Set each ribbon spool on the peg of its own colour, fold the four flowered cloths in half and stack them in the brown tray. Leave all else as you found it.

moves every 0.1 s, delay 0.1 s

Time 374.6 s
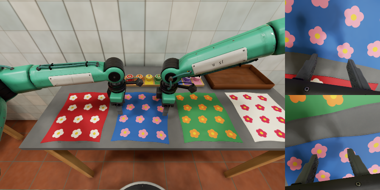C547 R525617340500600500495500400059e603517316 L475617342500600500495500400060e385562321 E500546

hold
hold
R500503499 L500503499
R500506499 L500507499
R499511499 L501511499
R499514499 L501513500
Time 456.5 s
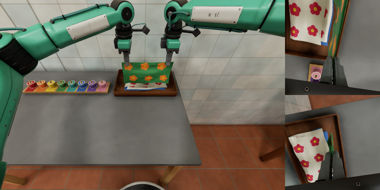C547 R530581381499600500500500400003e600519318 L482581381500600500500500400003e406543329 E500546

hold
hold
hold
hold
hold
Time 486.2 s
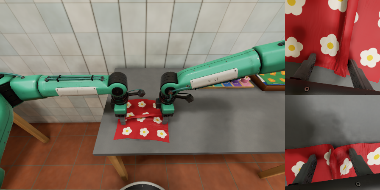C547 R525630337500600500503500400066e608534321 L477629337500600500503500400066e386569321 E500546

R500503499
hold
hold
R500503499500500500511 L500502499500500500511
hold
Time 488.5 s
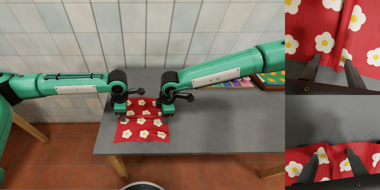C547 R525629335500600500503500400058e608534320 L477628337500600500503500400050e386569321 E500546

R500506499500500500509 L500506499500500500511
hold
R501503499
hold
R501503498500500500510 L500502499500500500512
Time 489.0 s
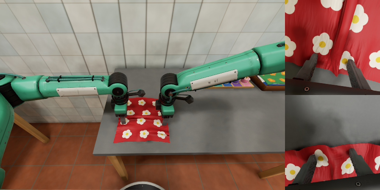C547 R525630336500600500503500400067e608535321 L477629338500600500503500400060e386570321 E500546

hold
R501503498500500500511 L500502499500500500512
hold
R500503498500500500510 L500502499500500500513
hold
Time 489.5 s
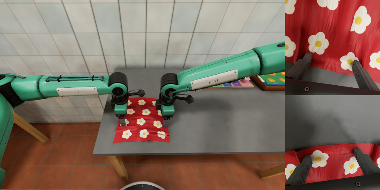C547 R525630335500600500503500400094e608535321 L477629338500600500503500400093e386570321 E500546

hold
hold
hold
R501503500500500500490 L500502499500500500490
hold
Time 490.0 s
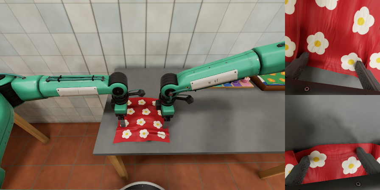C547 R525630335500600500503500400092e608535321 L477629338500600500503500400086e386570321 E500546

hold
hold
R500503500500500500491 L500502499500500500492
hold
hold
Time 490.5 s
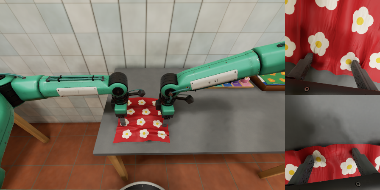C547 R525630335500600500503500400078e608535321 L477629338500600500503500400079e386570321 E500546

hold
R500503499500500500490 L500502499500500500490
hold
hold
hold
R501503499500500500490 L500502499500500500490
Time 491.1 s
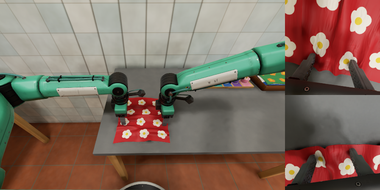C547 R525630335500600500503500400060e608535321 L477629338500600500503500400060e386570321 E500546

hold
hold
hold
R501503500500500500492 L499502500500500500490
hold
hold
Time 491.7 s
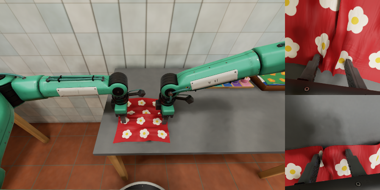C547 R525630335500600500503500400052e608535321 L477629338500600500503500400050e386570321 E500546

hold
R501503499500500500490 L500502499500500500493
hold
hold
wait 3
R500503499500500500493 L500502499500500500492
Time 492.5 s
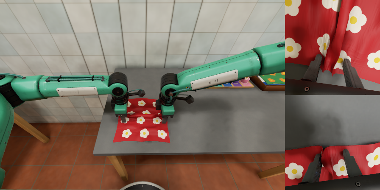C547 R525630335500600500503500400042e608535321 L477629338500600500503500400043e386570321 E500546

hold
hold
R501503500
R501503500500500500493 L500502500500500500493
hold
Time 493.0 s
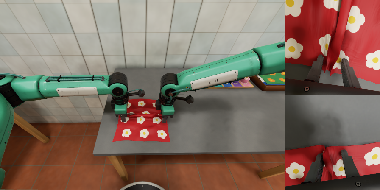C547 R525630335500600500503500400030e608535321 L478629338500600500503500400029e386570321 E500546

hold
hold
R501503499501500500492 L499502500500500500493
Le499497500
L500502499500500500497
hold
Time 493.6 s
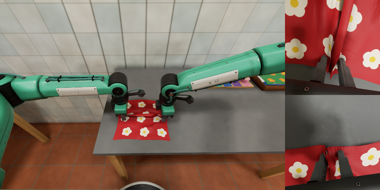C547 R525630335500600500503500400022e608535321 L477629338500600500503500400020e386568322 E500546

hold
R501503500500500500492 L500502499500500500495
hold
R500503500500500500492 L500502499500500500492
R500503500500500500492 L500502499500500500492
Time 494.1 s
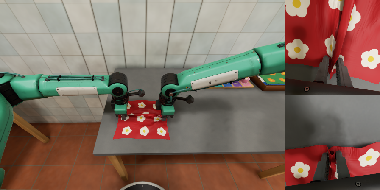C547 R525630335500600500503500400006e608535321 L477629338500600500503500400007e386568322 E500546

L500502499500500500495
hold
hold
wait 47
R501500500e498497500 L500499500
R501497500e499496499 L500496500
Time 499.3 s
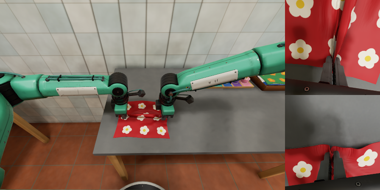C547 R525629335500600500503500400005e608534321 L477629338500600500503500400003e386568321 E500546

R500493500500500500495 L499493499
R500489499 L499490498
R500486498 L500486499
R500484499 L500484499
R500482500 L500482499
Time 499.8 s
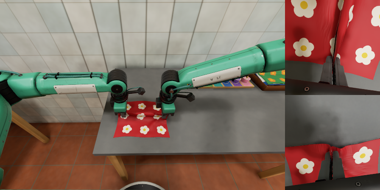C547 R525625335500600500503500400003e609531319 L477624337500600500503500400003e386565321 E500546

R500482499 L500482499
R501488499 L500488500
hold
R500500499
hold
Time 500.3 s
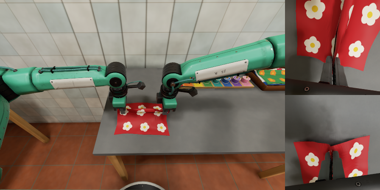C547 R525619335500600500503500400003e610529318 L477619337500600500503500400003e386563321 E500546

hold
R500493499 L500493499
R500487499 L500486499
R500479499 L500479499
R500475499 L500475499
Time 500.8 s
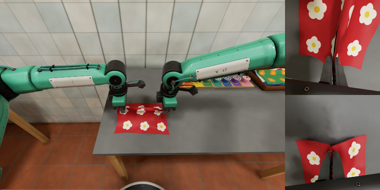C547 R525614335500600500503500400003e611527316 L477614337500600500503500400003e386561321 E500546

R500472499e502485493 L500472499
R500471499 L500471499
R500471499 L500471499
R500472500 L500472500
R500473500 L500474500
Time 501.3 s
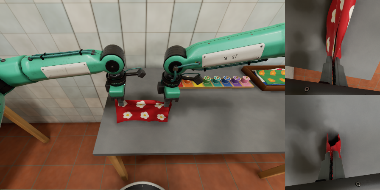C547 R525600335500600500504500400003e612520312 L477599337500600500503500400003e386554321 E500546

R500474499 L500475499e500484499
R500476499 L499476499e501486499
R500477499 L499476499500499500500e501488499
R500478499 L500478500
R500480500 L500480500
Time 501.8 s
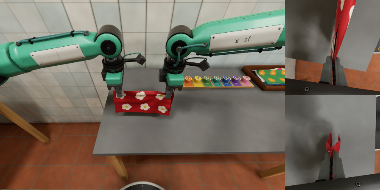C547 R525588335500600500504500400003e613515309 L477588337500600500503500400003e387546321 E500546

R500482500 L500482499
R500484499e499492496 L500484499
R500490498 L500491499
hold
L500499499
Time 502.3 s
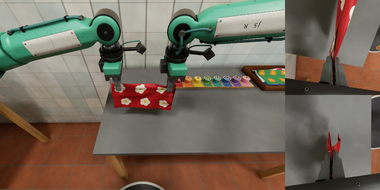C547 R525581335500600500504500400003e613512307 L477581337500600500503500400003e387543321 E500546

hold
hold
hold
hold
hold
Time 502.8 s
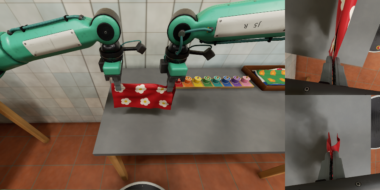C547 R525581335500600500504500400003e613512307 L477580337500600500503500400003e388543321 E500546

hold
hold
hold
hold
hold
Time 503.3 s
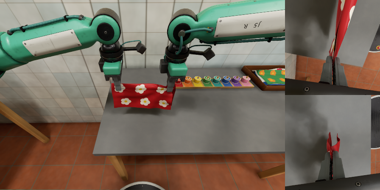C547 R525581335500600500504500400003e613512307 L477580337500600500503500400003e388543321 E500546

hold
hold
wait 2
B500496500
B500490500
B501484500
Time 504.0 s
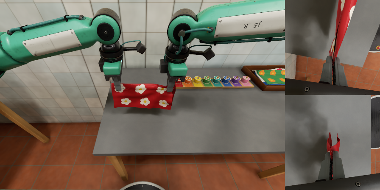C547 R525581335500600500504500400003e614512307 L478581337500600500503500400003e389543321 E500546

B501479500
B501474500
B501469501
R501499499 B501463501
B501458501
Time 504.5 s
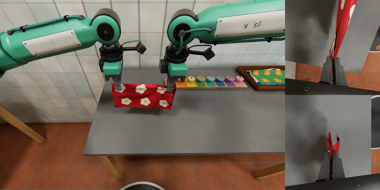C547 R525581335500600500504500400003e616512307 L478581337500600500503500400003e390543321 E500546

B501453500
B501449500
B502446500
B502443501
B502438501
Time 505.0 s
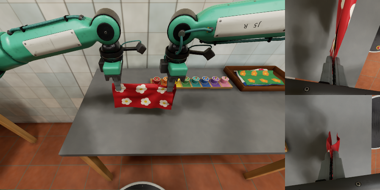C547 R525581335500600500504500400003e616512307 L477580337500600500503500400003e391543321 E500546

B502434501
B502431500
B502430500
B502428501
B502426501
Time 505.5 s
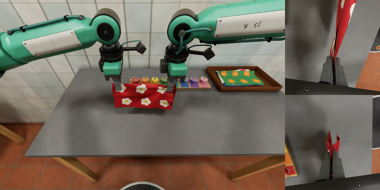C547 R525581335500600500504500400003e613512307 L477580337500600500503500400003e388543321 E500546

B502426501
B503425501
B503424500
B502424500
B502424501
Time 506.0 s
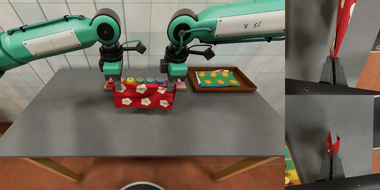C547 R525581335500600500504500400003e617512307 L477581337500600500503500400003e392543321 E500546

B502426501
B502427501
B502429501
B503430501
B502433500
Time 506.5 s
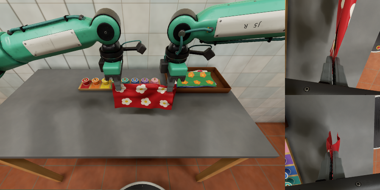C547 R525581335500600500504500400003e616512307 L477580337500600500503500400003e391543321 E500546

B502435500
B502439500
B502443501
B501447501
B501451501
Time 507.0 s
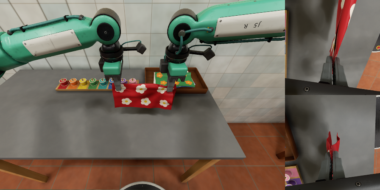C547 R525581335500600500504500400003e615512307 L477580337500600500503500400003e390543321 E500546

B502455500
B502460500
B501465500
B501470501
B501475500
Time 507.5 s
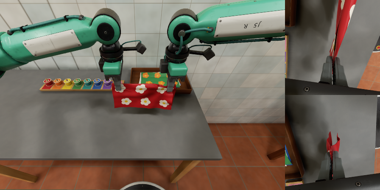C547 R525581335500600499504499400003e614512307 L477581337500600500503500400003e388543321 E500546

B500481500
B500487500
B500492500
hold
hold
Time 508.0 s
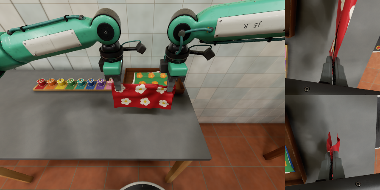C547 R525581335500600500504500400003e613512307 L477580337500600500503500400003e387543321 E500546

hold
hold
hold
R504498505 L504498505
R509498512501501500500 L508498511501500500500
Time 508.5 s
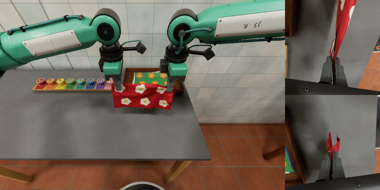C547 R526581336500600500504500400003e613512307 L478580338500600500503500400003e388543321 E500546

R514497520502501500500 L514497519502501500500
R518497525503501500500 L517497525503501500500
R518497528503501500500 L518497528503501500500
R517497529504501500500 L517497528504501500500
R516496530504501499500e502503500 L515497529504501500500
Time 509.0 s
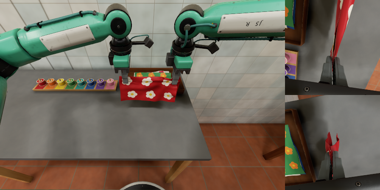C547 R534580350499600504502504400003e617515306 L486579351500600504501504400003e398543326 E500546

R515497530504501499500e500502501 L514497529504501500500
R513498531505501500500e499503503 L512498530504501500500
R511498532505501500500 L510498532505501500500
R509498533505501500500 L508498533505500500500
R507499533505501500500 L506499533505500500500
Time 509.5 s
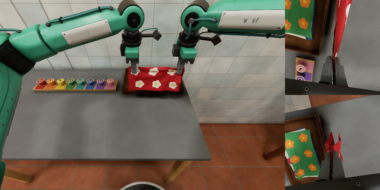C547 R540579365500599510500510401003e617517307 L492578367500599510500510401003e407542329 E500546

R504499533505500499500 L503499533506500500500e512497503
R502499533505500499500 L500499533506500500500
R501499534506500500500 L499499534506500500500
R500499534507500500500 L499501534506500500500
R500500535507500499500e485504511 L499501534507500500500
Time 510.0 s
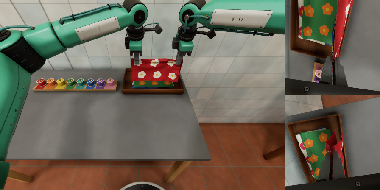C547 R542579386500598520499520402003e612520312 L494579387500598520500520402003e414542331 E500546

R500501535507500499500e484504511 L498501534507500500500
R500501535507500500500e485506511 L498502534508500500500
R500502534507500500500 L498503534508500500500
R500502534508500500500 L498503534507500501500
R500503534508500499500 L498503534507500501500
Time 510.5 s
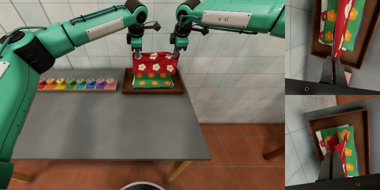C547 R542580405500595531500531405003e604523318 L494580405500595531499531405003e420543333 E500546

R501504534507500499500 L498504533507500500500e517503504
R500505532507500500500 L498506532507500500500e516504503
R500505526506500500500 L498505526506500500500
R501504518504500499500 L498505518504500500500
R500501509 L498502509
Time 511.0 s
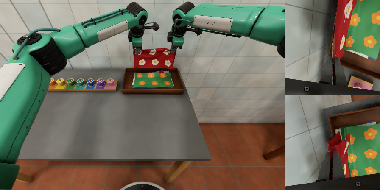C547 R542584420500592540500540408003e598527322 L495583420500592540499540408003e427545334 E500546

R500499502502500500500
hold
hold
L498499499501499500500
hold
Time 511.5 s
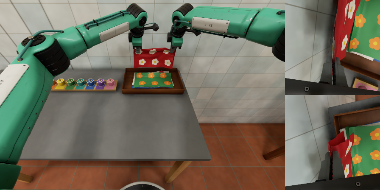C547 R542584421500591541500541409003e598528323 L495583421500591540499540409003e428545334 E500546

hold
hold
hold
hold
hold
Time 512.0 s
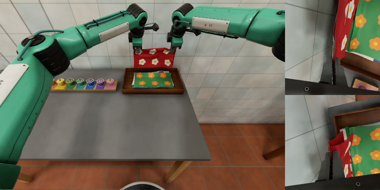C547 R542584421500591541500541409003e598528323 L495583421500591541500541409003e428545334 E500546

hold
hold
hold
hold
hold
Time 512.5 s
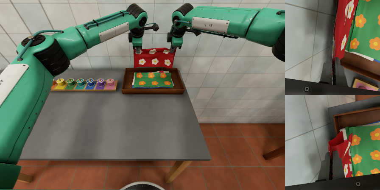C547 R542584421500591541500541409003e598528323 L495583421500591541500541409003e428545334 E500546

hold
R500500501500501500500 L496501502
R500502504 L496503505501500501500
R500505506 L496506507
R501507506 L497509507
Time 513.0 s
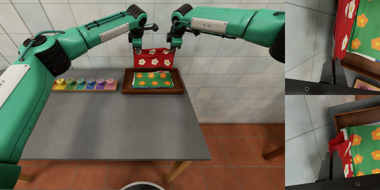C547 R542586423500591541499541409003e596529324 L494585424500591541499541409003e429546334 E500546

R501509505 L497510505501499500500
R501510503 L497510504
R501509501 L497509502
R501509499 L497509499
R501509495 L497509495
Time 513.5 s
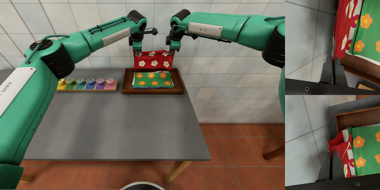C547 R542591425500591541499541409003e595532325 L494590425500591542500542409003e430549334 E500546

R500508491 L497508492
R501506487 L497507487
R501505483 L497506484
R501505481 L498505482e488501498
R501507479e509496495 L497506480501500500500e486500498
